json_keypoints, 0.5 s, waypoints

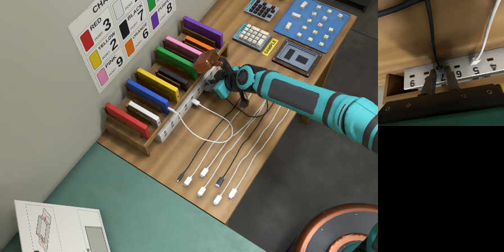R 800 -221 39, 73 -4 -68, 6 100 1, 24. Camera 380 472 1199, 30 -39 -87, -86 -51 -6
{"arm": {"points": [712.2, -216.2, 119.9, 799.0, -243.1, 38.4, 801.7, -199.4, 38.7]}}

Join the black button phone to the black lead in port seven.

{"arm": {"points": [684.2, -214.9, 148.5, 770.8, -241.3, 66.9, 773.6, -198.6, 67.3]}}
